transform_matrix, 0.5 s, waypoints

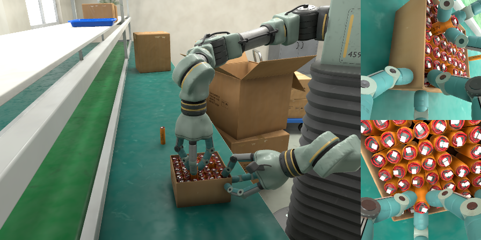R 607 -299 848, 0 0 -100, -1 100 0, 13, tips 0 -14 146, 13 8 146, -12 7 146. L 563 -218 817, 8 -84 -53, 5 -53 85, 21, tips 0 17 146, 17 -9 146, -16 -9 147. Camera 1112 43 1223, -74 -56 -37, -60 80 -2
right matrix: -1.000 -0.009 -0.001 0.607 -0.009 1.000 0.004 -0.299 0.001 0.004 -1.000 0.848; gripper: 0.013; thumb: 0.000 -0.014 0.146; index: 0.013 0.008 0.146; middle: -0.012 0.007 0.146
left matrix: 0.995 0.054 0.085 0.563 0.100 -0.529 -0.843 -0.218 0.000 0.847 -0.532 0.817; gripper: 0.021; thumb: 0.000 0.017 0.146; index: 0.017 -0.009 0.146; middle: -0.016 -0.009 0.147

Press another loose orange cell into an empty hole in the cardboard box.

right matrix: -1.000 -0.009 -0.001 0.607 -0.009 1.000 0.005 -0.299 0.001 0.005 -1.000 0.839; gripper: 0.000; thumb: 0.000 -0.012 0.145; index: 0.009 0.007 0.144; middle: -0.009 0.006 0.144
left matrix: 0.995 0.054 0.087 0.563 0.102 -0.528 -0.843 -0.220 0.000 0.848 -0.531 0.816; gripper: 0.006; thumb: 0.000 0.014 0.145; index: 0.012 -0.007 0.143; middle: -0.009 -0.005 0.143
